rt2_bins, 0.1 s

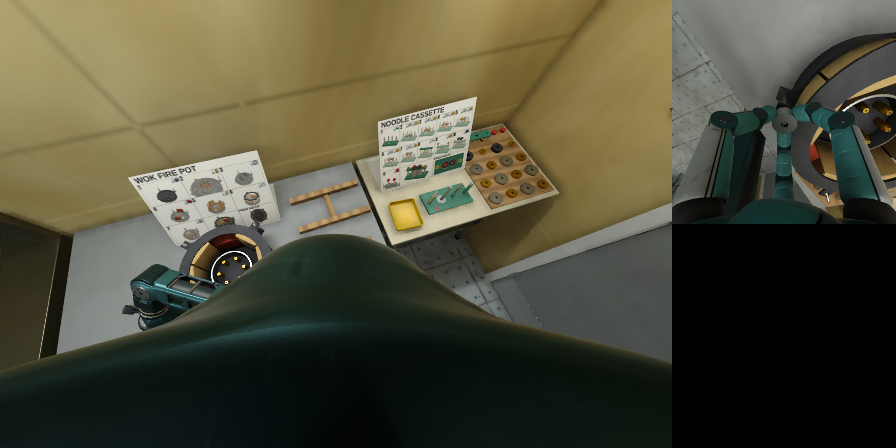R 140 449 131, 0 -2 -100, 81 -59 1, 22, tips 0 -19 151, 17 10 151, -16 9 151. Base. Camera 89 0 911, 41 -1 -91, -2 -100 0

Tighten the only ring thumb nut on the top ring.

0 128 128 128 128 128 85 243 128 128 128 128 128 128 128 128 128 128 128 128
